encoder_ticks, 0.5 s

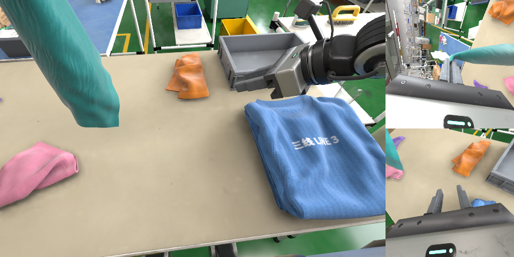R joints 86 77 -87 134 -104 40 17, 421 -156 190, 53 57 -63, 73 -69 -1, 34. L joints 2 138 49 105 -74 66 -37, 423 211 570, 89 1 -45, -45 0 -89, 4. Torso joints 373. Base. Head -6 53. Camera 114 -7 438, 60 -6 -79, -10 -100 0
3024,2919,1060,3573,864,2502,2242,34,2067,3623,2610,3245,1208,2797,1623,4,373,0,0,2048,1983,2647

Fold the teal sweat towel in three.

3024,2919,1060,3574,864,2502,2243,34,2067,3623,2610,3245,1208,2797,1623,6,373,0,0,2048,1982,2646
